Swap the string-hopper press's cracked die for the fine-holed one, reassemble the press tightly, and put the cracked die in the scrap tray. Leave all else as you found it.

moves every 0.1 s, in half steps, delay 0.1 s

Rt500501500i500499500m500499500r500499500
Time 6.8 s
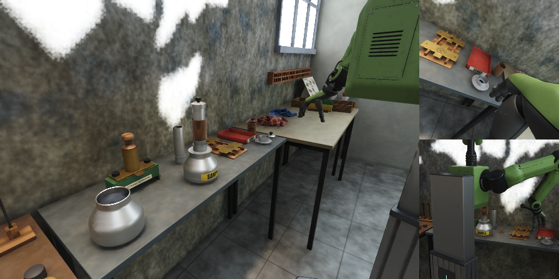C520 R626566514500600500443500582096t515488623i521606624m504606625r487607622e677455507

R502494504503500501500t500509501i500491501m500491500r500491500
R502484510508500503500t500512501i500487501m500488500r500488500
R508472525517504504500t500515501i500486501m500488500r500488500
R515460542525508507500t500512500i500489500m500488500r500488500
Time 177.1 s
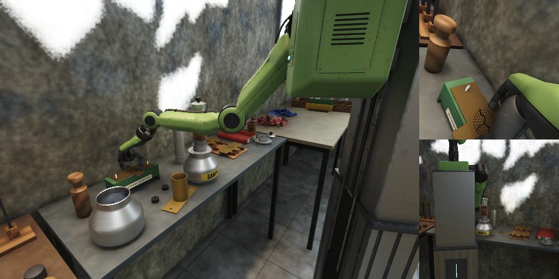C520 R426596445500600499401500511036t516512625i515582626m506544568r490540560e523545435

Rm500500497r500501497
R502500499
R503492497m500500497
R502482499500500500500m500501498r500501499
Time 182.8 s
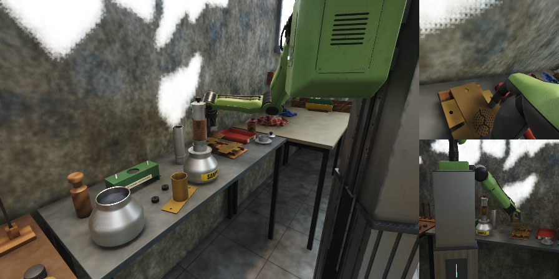C520 R502590538502600506504494600036t515512625i515581626m506545563r490542556e571541486

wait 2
B499500499
B492500490
B479501472
B465501454
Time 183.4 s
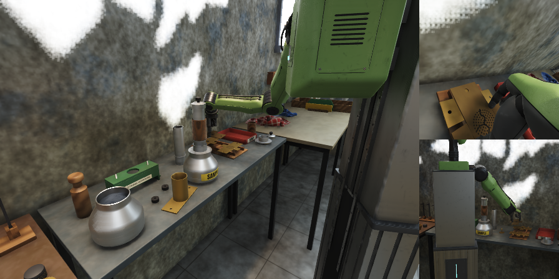C520 R503590538502600506505494600036t515512625i515581626m506545563r490542556e573541486

R513494499 B456502443
R511494497 B453502440
B457502443
B467501457
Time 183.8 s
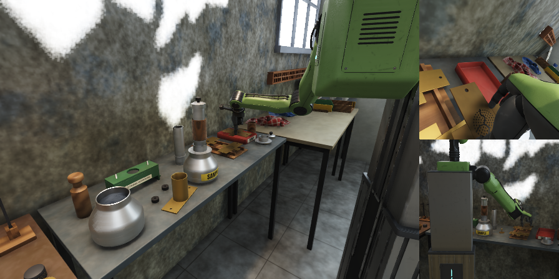C520 R545590545503600505520494598036t515512625i515581626m506545563r490542556e605541482

B482501476
R490500500 B498500492
R489500502 B515500495
B530500489
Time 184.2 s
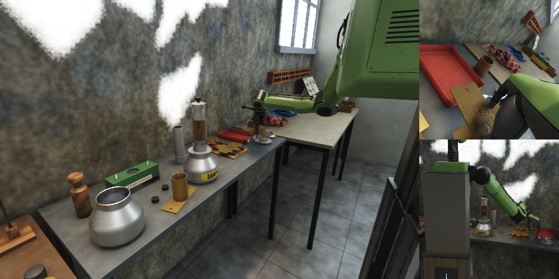C520 R568590545503600505528494596036t515512625i515581626m506545563r490542556e622541478

B543500481
B553499476
R500500500 B560499473
B561499473
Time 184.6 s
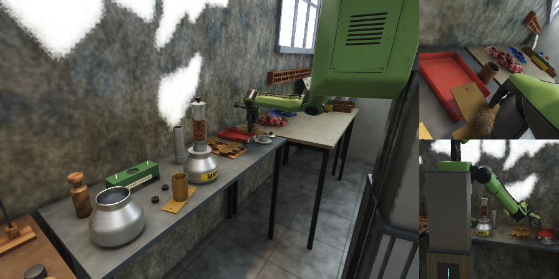C520 R559590554503600505532494594036t515512625i515581626m506545563r490542556e611541485

B558499475
B551499478
B540499483
B527500489
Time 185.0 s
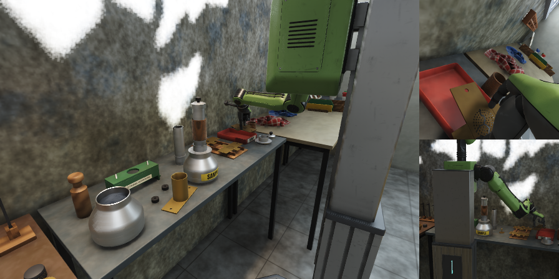C520 R550590568504600505539494592036t515512625i515581626m506545563r490542556e598541495

hold
R502494496
hold
hold
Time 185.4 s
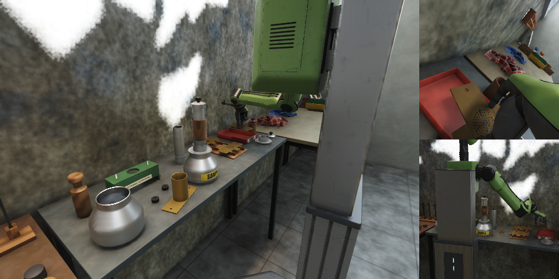C520 R549590573504600504541494591036t515512625i515581626m506545563r490542556e594541498

R497500501500500500500
hold
R498498499
hold
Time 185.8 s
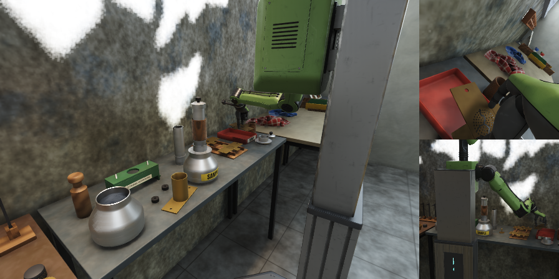C520 R548590572504600505541494591036t515512625i515581626m506545563r490542556e594541498

hold
hold
hold
R497492510500498500500
